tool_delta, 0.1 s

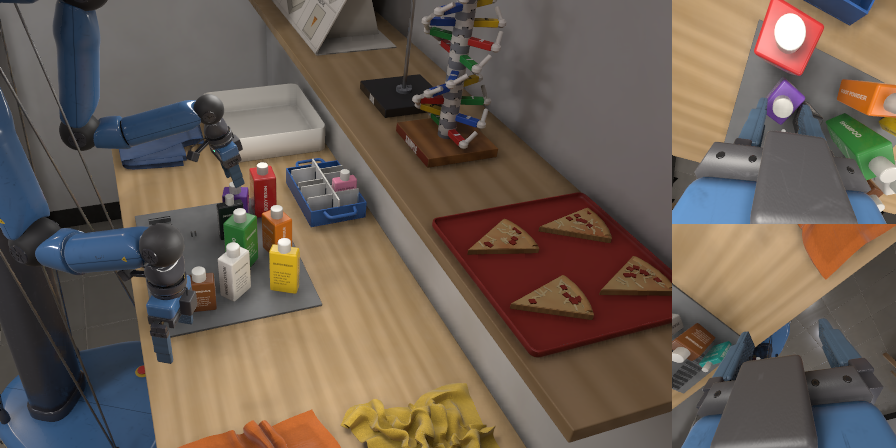R -270 938 896, 0 100 0, -18 0 -98, 94. L -238 979 1530, 22 97 13, 52 0 -85, 46. Base. Camera 1133, 2 59 81, 100 -4 0

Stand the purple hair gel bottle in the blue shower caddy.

R500500500 L499499506 B500500500
